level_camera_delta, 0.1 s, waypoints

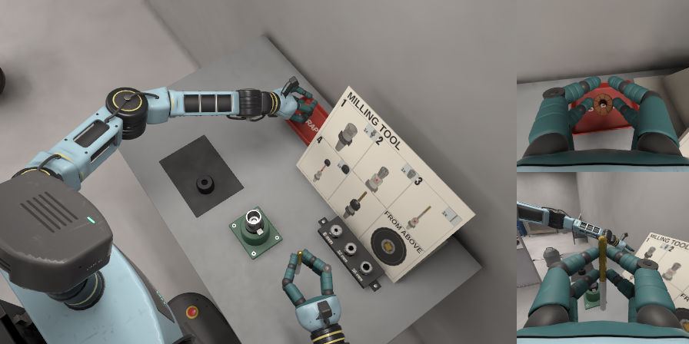R 51 883 245, -29 0 96, 96 0 29, 6, tips 19 -11 130, 19 11 131, -19 11 131, -19 -12 131. L 103 1082 761, 74 56 38, 45 0 -89, 9, tips 18 14 128, 19 -10 127, -19 -21 130, -19 22 131. Base. Camera 1189, -3 89 45, 100 4 0

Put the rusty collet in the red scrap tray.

R500500499500500500494t500508497i500487494m500489495r500511495 L501499500500500500499t500500500i500500500m500512496r500487496 B500500500
